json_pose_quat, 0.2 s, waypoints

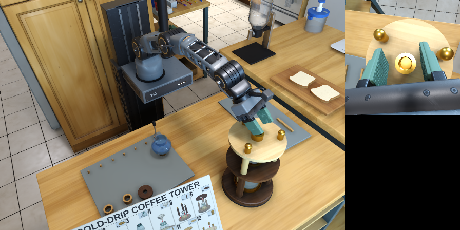R 801 50 1205, 67 22 -71, 31 -95 0, 51. Base. Camera 1201 -455 1837, -65 32 -69, 50 86 -7
{"arm": {"position": [0.801, 0.050, 1.205], "rotation": [0.060, -0.914, -0.145, -0.374], "gripper": 0.051}, "base": [0.000, 0.000, 0.000]}

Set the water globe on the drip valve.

{"arm": {"position": [0.788, 0.041, 1.234], "rotation": [0.067, -0.912, -0.155, -0.375], "gripper": 0.075}}
